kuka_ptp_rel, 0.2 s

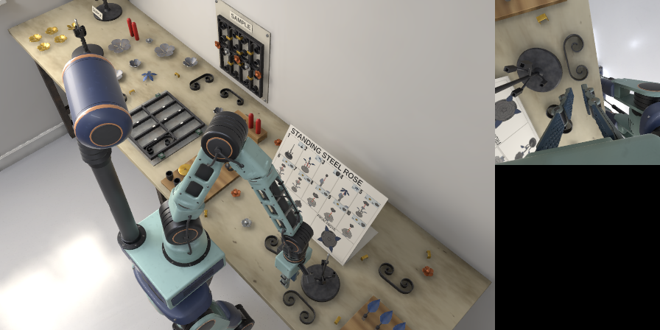R joints 23 18 -36 135 21 32 12, 216 -270 95, 0 1 -100, -100 -4 0, 22. Torso joints 399. Base. Camera -273 -629 1468, 40 45 -80, 74 -67 0

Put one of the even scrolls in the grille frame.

PTP_REL {A1 7.16, A2 6.93, A3 3.07, A4 -5.67, A5 5.90, A6 -0.07, A7 -5.12}
